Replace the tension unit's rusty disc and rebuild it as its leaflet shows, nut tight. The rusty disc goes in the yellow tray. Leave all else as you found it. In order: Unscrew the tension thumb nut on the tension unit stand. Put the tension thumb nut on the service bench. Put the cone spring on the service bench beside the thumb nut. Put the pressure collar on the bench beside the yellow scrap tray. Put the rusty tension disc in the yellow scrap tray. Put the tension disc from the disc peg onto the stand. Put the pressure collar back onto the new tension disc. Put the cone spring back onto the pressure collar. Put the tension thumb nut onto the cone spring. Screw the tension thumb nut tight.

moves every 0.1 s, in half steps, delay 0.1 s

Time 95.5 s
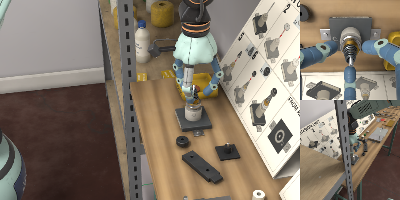C534 R520654489500600500535500594039t500472646i524514646m476514646e443552483

R495440488
R489454469
R483470449
R477488432
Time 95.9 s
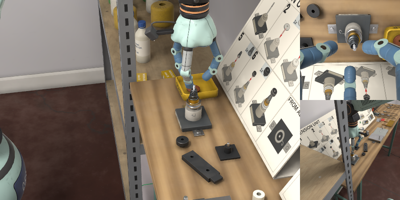C534 R519643486500600500535500594040t500472646i524514646m476514646e438549482

R475502424
R478520434
R483536449498500500500
R491548469
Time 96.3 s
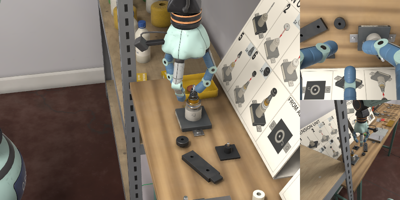C534 R514643471500600501535499594040t500472646i524514646m476514646e434548479

R497550486
R498542496
R500528500
R500512500
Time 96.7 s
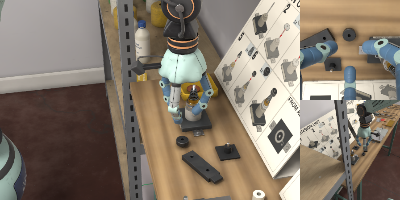C534 R513653467500600500535500594040t500472646i524514646m476514646e437549478

R500504500
hold
hold
R500512500
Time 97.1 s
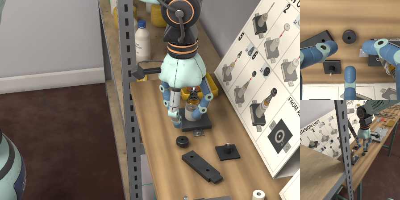C534 R513655467500600500535500594040t500472646i524514646m476514646e438549478

R502526498
R502542498
R502552498
R500550500
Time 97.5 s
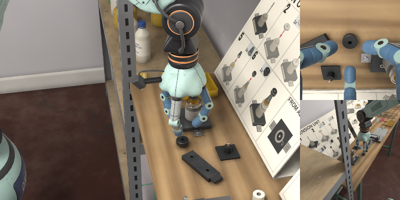C534 R513662467500600500535500594040t500472646i524514646m476514646e440551478

R500542500
R500528500
R500520500
R500512500
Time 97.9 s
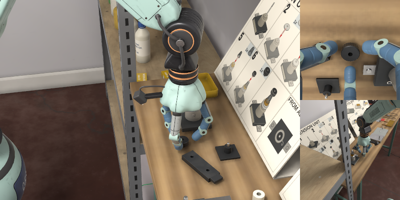C534 R513670467500600500535500594040t500472646i524514646m476514646e445553477

R500506500
R500504500
hold
hold
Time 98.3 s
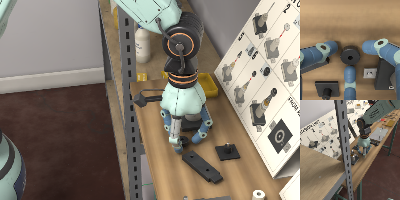C534 R513671467500600500535500594040t500472646i524514646m476514646e446554477

hold
Rt500504500i497498500m504498500
hold
Ri497498500m504498500
Rt500504500i496498500m504497500
Rm504497500
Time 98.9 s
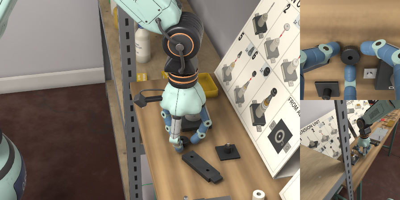C534 R513672467500600500535500594033t500476646i522512646m479513646e446554477

Rt500504500i496498500m504497500
Rt500504500i496498500m504498500
Rm504498500
Rt500501500i498499499m503498499
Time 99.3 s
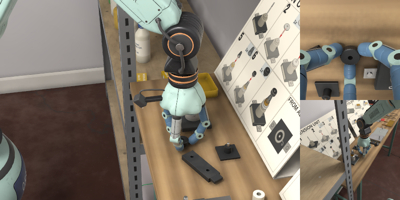C534 R513671467500600500535500594024t500480647i518510647m483510647e446554477

Rt500505497i492495496m509495495
Rt500510495i487492493m514492492
Rt500511495i486492493m514492492
R500490500i486493493
R500474500
